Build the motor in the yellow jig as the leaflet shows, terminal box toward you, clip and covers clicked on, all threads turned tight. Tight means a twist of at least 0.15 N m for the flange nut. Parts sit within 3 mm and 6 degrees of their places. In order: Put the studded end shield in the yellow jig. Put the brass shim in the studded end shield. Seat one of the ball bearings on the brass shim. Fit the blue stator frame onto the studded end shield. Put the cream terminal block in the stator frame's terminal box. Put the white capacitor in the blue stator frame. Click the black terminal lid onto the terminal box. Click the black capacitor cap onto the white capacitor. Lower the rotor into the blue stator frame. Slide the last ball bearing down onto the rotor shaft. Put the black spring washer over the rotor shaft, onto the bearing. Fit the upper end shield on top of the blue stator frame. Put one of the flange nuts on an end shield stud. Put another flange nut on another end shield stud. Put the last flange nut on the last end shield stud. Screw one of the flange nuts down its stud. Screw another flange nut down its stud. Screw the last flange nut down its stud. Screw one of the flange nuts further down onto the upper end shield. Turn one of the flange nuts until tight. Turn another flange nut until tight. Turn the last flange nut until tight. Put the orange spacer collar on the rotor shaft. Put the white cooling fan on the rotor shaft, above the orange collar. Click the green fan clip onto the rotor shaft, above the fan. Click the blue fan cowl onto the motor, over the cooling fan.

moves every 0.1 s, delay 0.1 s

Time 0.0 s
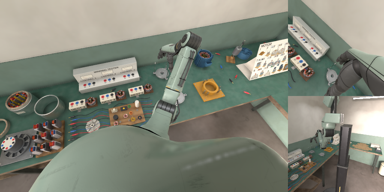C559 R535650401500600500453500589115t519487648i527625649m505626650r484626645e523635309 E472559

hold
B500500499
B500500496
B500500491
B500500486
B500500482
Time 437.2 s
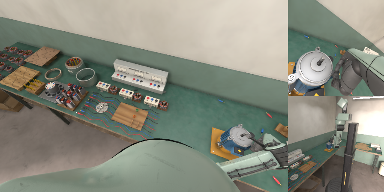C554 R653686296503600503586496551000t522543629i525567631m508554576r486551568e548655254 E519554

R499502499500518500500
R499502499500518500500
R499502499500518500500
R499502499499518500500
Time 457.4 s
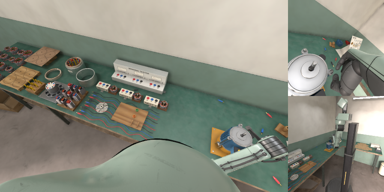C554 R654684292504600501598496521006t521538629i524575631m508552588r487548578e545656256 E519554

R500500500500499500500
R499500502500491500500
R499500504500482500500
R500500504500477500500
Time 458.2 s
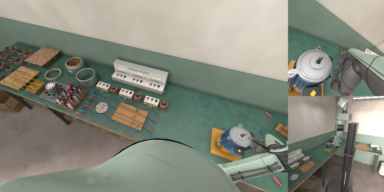C554 R653685295504600502578496563006t522538629i524575631m508553589r487549580e550654253 E519554

R500504504501484500500
R500503501501491500500
R500500500
hold
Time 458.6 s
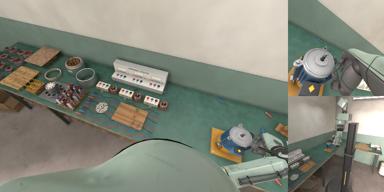C554 R653686296503600504563495577006t522538629i524575631m508553589r487549580e554652252 E519554

hold
R499500500500500501500t500503500i500496500
Rt500504500i501495500
Rt500504500i501495500
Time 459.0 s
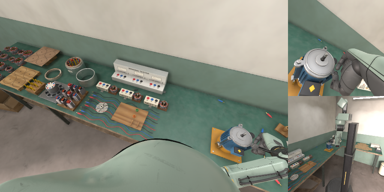C554 R653686296503600504563496577004t522540629i524573631m508553589r487549580e554652252 E519554

Rt500503500i501495500
Rt500498500i500495500
Ri500495500
Rt501505497i501495497r500500499
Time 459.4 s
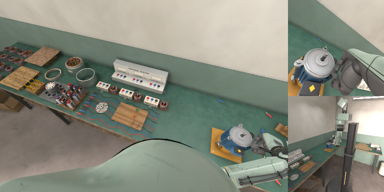C554 R653685296502600504563496577000t522541629i524567631m508553589r487549580e555652252 E519554

R500501500499501500500t502518491i503485489m500500497r500500497
R499501499500506500500t504527484i506477482m500499496r500500496
R499501500500512500500t504529482i505475480
R499501500500515500500t504529481i505473479m500500496r500500497
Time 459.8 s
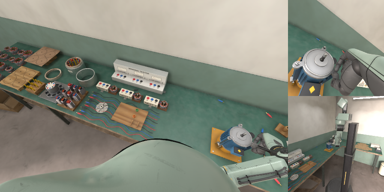C554 R653686296503600504568496573000t522543628i526566631m508552586r487549576e554652253 E519554

R500502499500516500500m500500496r500500497
R500502499500516500500m500500496r500500497
R500502499500516500500m500500496r500501497
R500503499500516500500m500500496r500501497
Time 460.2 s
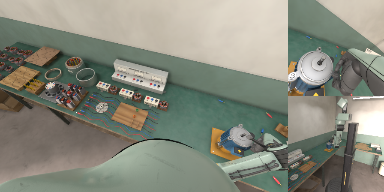C554 R653685296503600503583496555000t519543628i525567631m508552582r487549573e549654254 E519554

R500503499499516500500
R500503498499516500500t509529480m500501497r500501497
R500503498500515500500
R500503498500509500500
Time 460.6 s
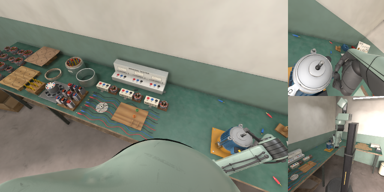C554 R653685296504600502594495534000t517543628i525567631m508553577r487550569e546656255 E519554

Rm500501499r500501498
R500503497500501501500
hold
Rt509523486i504478485
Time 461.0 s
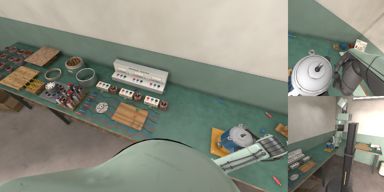C554 R653685296504600502595495530000t517543628i525567631m508554576r487551567e545656256 E519554

R500502497t503508496i501492496
Rt500499500i499500500r500500501
R500501498i500501500
Rt500499500
R500500498t500498500i500501500
R501499497t500496500i500503500
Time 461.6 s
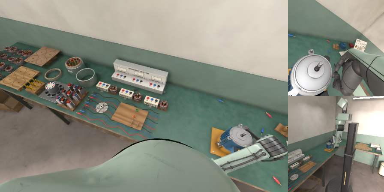C554 R653685296504600502596496529000t517542628i525568632m508554576r487551568e545656256 E519554

R501497495t502494500i499508499m500499504r500498503
R502497494t504497500m500498508r500497507
R502497493i499503499m500498509r500497508
R502498493t503501501m500500507r500499507
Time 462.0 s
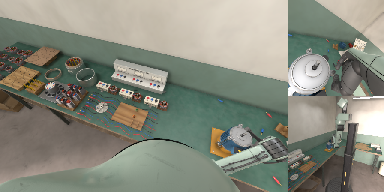C554 R653685294504600502596496529007t520538628i524576631m508552582r487549573e546656256 E519554

Rm500500505r500500505
Rt501501500i500499500m500500504
Rr500500502
hold
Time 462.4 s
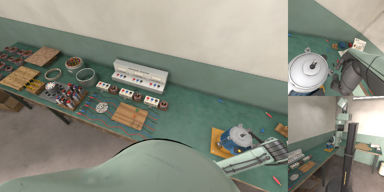C554 R654684292504600502596496529005t522539629i524574631m508552589r487548579e546656255 E519554

R499498500499499500500
R495492502500493500500
R491485505500486500500
R486483507500478500500
R483483509500473500500
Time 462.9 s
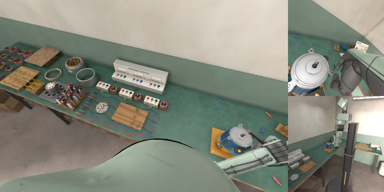C554 R651681293504600502592496539005t522539628i524574631m508552589r487548580e546656255 E519554

R481484509500471500500
R481485509500471500500
R481489509500470501500
R481494510500470501500
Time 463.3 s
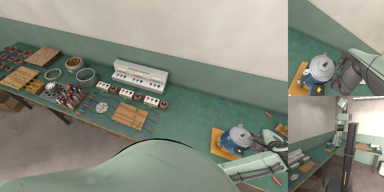C554 R644674297504600503568495574005t522539628i524574631m508552589r487548580e549655253 E519554

R482500510501471501500
R482504510501471501500
R481510510500470501500
R481514510500470501500
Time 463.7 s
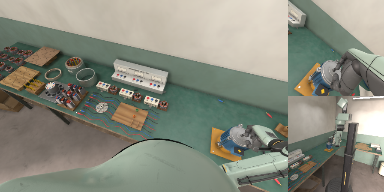C554 R635673302502600504529495596005t522539628i524574631m508552589r487548580e553652253 E519554

R481516510500471501500
R482517509500472501500
R485517508500477500500
R489516506500484500500
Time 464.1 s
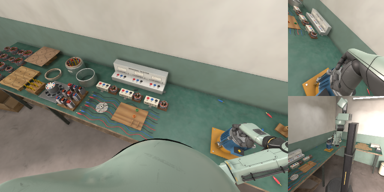C554 R627680306500600504484496599005t522539628i524574631m508552589r487548580e557650255 E519554

R494511503500492501500
R498507501
R500503500500500500500
hold
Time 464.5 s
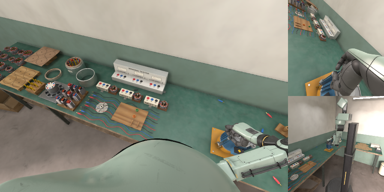C554 R624685308499600504470496595005t522539628i524574631m508552589r487548580e558649257 E519554

hold
hold
Rt500502500i500497500
Rt500504500i500495500
hold
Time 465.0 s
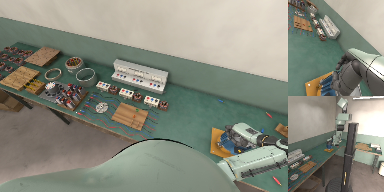C554 R624686308499600504470496595003t522540629i524573631m508552589r487548580e558649257 E519554

Rt501503500i501495500
Rt501503500i501495500
Rt500498500i500499500
Rt501509495i502490494m500500499r500500498
R500501500500501500500t503520487i504481486m500500496r500500496
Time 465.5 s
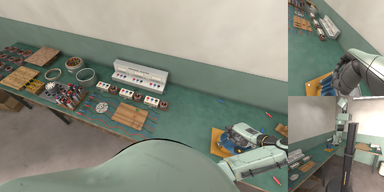C554 R624685308499600504470496595000t522543629i525568631m508552589r487548580e558649257 E519554

R500501500500507501500t505528481i506474480
R500501499501513501500m500500496r500500496
R500501499501516500500t505529481i506473480m500500496r500500497
R500501499500517500500m500500496r500500497
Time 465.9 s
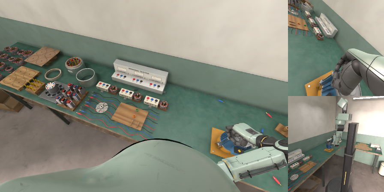C554 R624686308499600505480495598000t522544628i525568631m508552585r487548575e555651256 E519554

R501502499499518500500m500500496r500501497
R501502499500518500500i506472478m500500496r500501497
R501502499500518500500
R501502499500518500500m500501497r500501497
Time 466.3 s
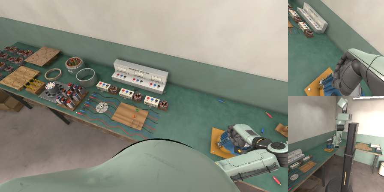C554 R624685308500600505505495600000t520544628i525568631m508552580r487549571e548655254 E519554

R501502499500518500500
R501502499499518500500
R501502499499518500500m500501498r500502499
R501502499500516500500
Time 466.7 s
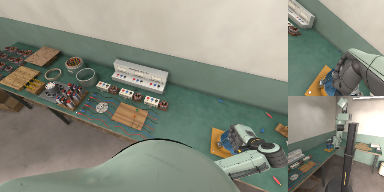C554 R624685308501600504531495595000t520544628i525568631m508553577r487550568e541658253 E519554

R501502499500510500500
hold
hold
R501502499500501500500t505522486i504478485
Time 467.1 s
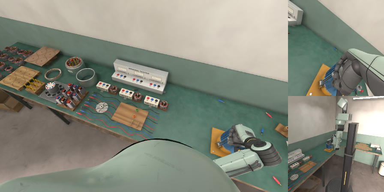C554 R624685307502600504545495589000t520544628i525568631m508554575r487552568e537660253 E519554

R501501499t502508496i501492496
Rt500499500i500501500
R501500499
R502500498t500499500
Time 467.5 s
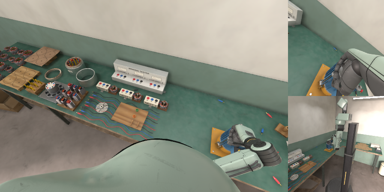C554 R624685307502600505545495589000t521544628i525568631m508554575r487552568e537660252 E519554

R502499498t500498500i500501500
R504498498t500496500i500503500
R506497497t500495500i499507499m500499504r500499503
R507497496t501497500i499506499m500498508r500499506
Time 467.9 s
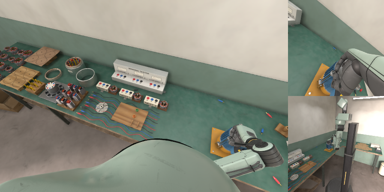C554 R626685306502600504546495589002t521541628i525571631m508554575r487552568e538659252 E519554

R506498497i499502499m500498509r500499506
Ri499499500m500499508r500499506
R501500500m499501506r500498505
Rr500498505
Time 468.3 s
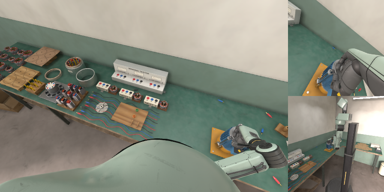C554 R627684306502600504546495589005t521539628i524574630m508552586r487550575e539659253 E519554

Rt501500500m500501502
R499500500500498500500r500500502
R496500502500489500500m500500501
R494501505499480500500r500500501
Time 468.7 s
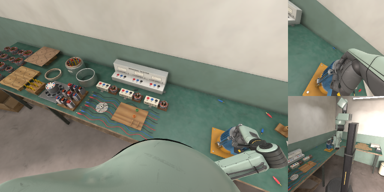C554 R627684306502600504543495590006t522538628i524574631m508553589r487548579e540659253 E519554

R493504506499477500500
R494505505500480500500
R496503502500488500500
hold
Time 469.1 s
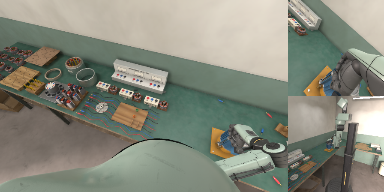C554 R624686307501600504514496599005t522538628i524574631m508552589r487548580e545656253 E519554

hold
hold
Rt500501500i500498500
R501500501500501501500t500504500i501495500
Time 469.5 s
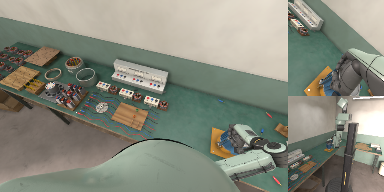C554 R624686308501600504512496599005t522538628i524574631m508552589r487548580e546656254 E519554

hold
R500500500t500504500i501495500
Rt500498500i500495500
Ri500495500
